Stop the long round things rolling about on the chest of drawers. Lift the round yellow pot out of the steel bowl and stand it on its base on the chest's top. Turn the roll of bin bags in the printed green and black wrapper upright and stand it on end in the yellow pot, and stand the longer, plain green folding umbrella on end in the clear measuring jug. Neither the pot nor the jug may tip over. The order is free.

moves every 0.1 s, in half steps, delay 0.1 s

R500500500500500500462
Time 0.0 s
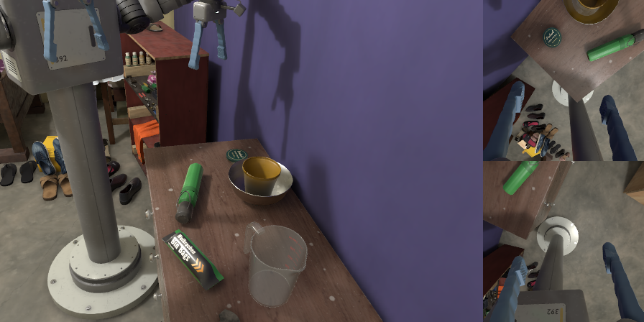C534 R406568451500600500443500418124e349522392 L480583501500600500444500417124e487525584

R507508498500502500500
R517520496502508501500
R538542490506516502500
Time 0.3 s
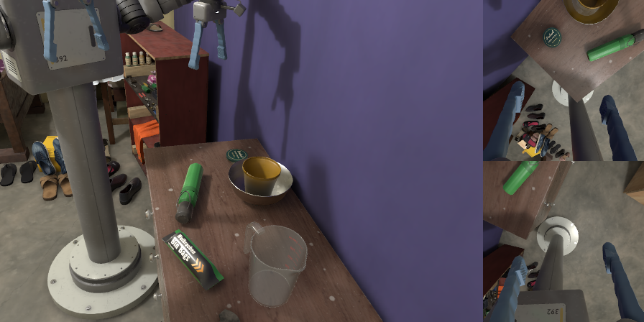C534 R406569451500600500443500418124e350522392 L480583501500600500444500417124e487525584

R559564487509526505500
R577584481512532505500
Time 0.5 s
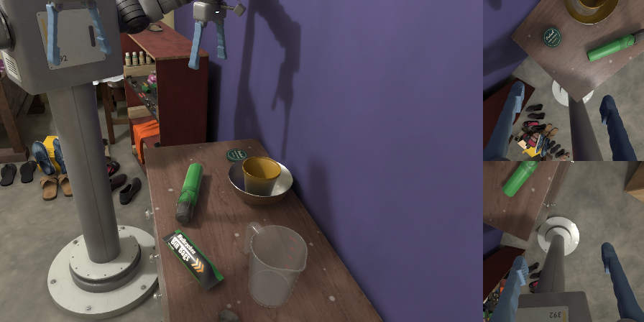C534 R409572450499600502439501421098e352526391 L480583501500600500444500417124e487525584

R589598479512538505500
R595604478512540505500
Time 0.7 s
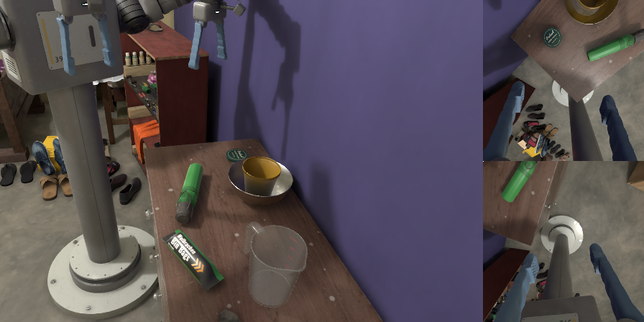C534 R416579449497600505432502427086e357531391 L480583501500600500444500417124e487525584

R596608477512540505500
R598608478513540506500
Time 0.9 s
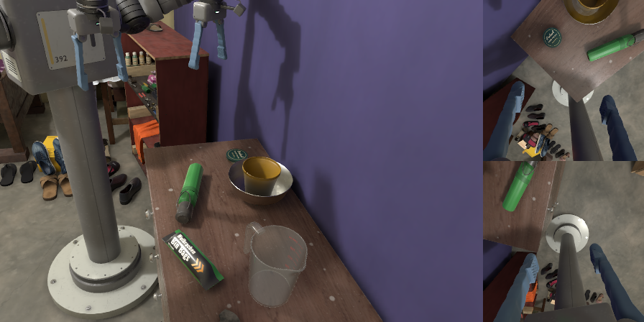C534 R425590447496599510422503438086e362537390 L480583501500600500444500417124e487525584

R596608477513542506500
R598608478512542505500
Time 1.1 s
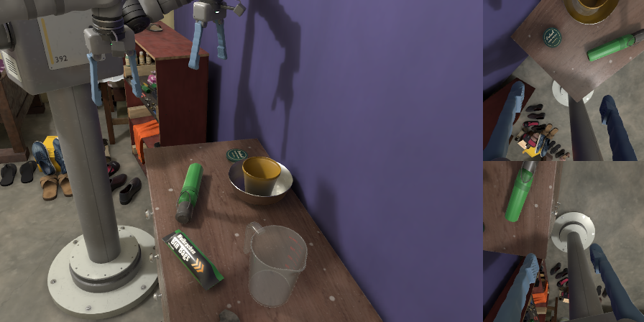C534 R431596445495599514417504445086e367543390 L480583501500600500444500417124e487525584

R599608477513542503500
R599608477513542503500
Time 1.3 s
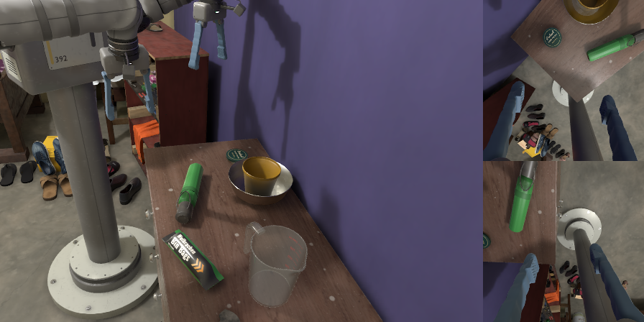C534 R439605443495598518411504455086e371550391 L480583501500600500444500417124e487525584

R599608477513542503500
R599606477512542505500
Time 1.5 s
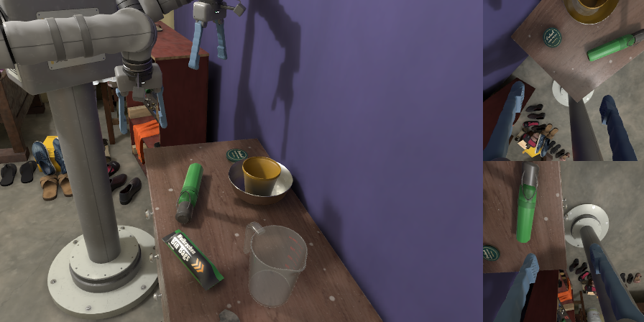C534 R447614442496597522406504466086e375556393 L480583501500600500444500417124e487525584

R599606477512542505500
R596604477512540505500
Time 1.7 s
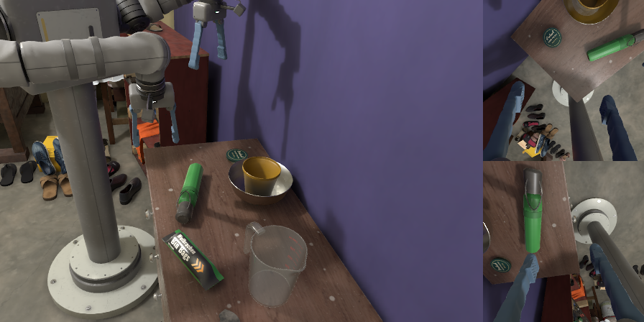C534 R455623440497596526403503477086e380563396 L480583501500600500444500417124e487525584

R593602477512540505500e553580543
R579588481510534503500
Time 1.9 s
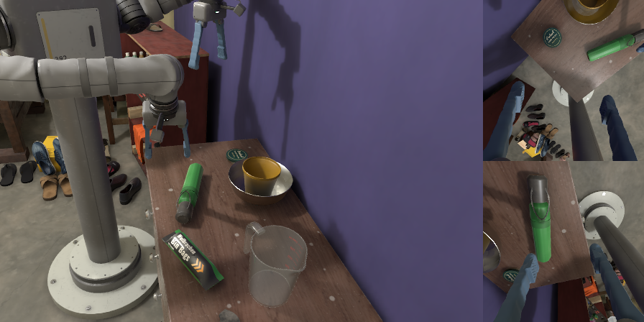C534 R463631438498595530401501489086e385569399 L480583501500600500444500417124e487525584

R563568485507526501500
R542542491504518498500
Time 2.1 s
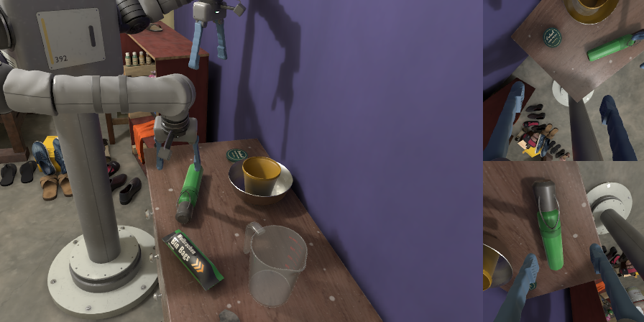C534 R470639436499594533400499498086e389574403 L480583501500600500444500417124e487525584

R522520495501510498500
hold
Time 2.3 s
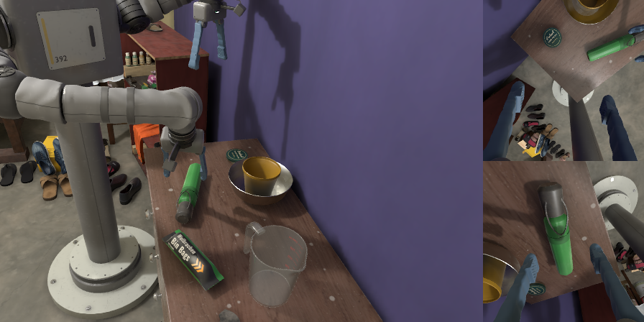C534 R473642436501594534400499503086e390576404 L480583501500600500444500417124e487525584

hold
hold
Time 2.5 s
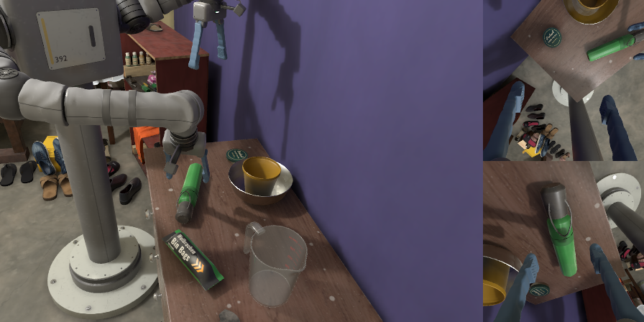C534 R474643436501594534400500504086e390576404 L480583501500600500444500417124e487525584

R500502500
R500516500
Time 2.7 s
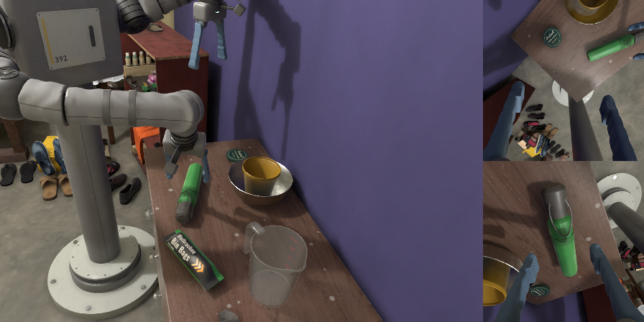C534 R474643436501594534400500504086e390576404 L480583501500600500444500417124e487525584

R500536500
R500564503
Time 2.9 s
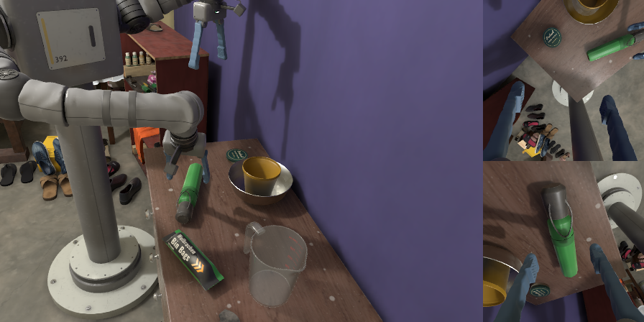C534 R473646436501594534400500504086e390577405 L480583501500600500444500417124e487525584

R500582503
R500586503
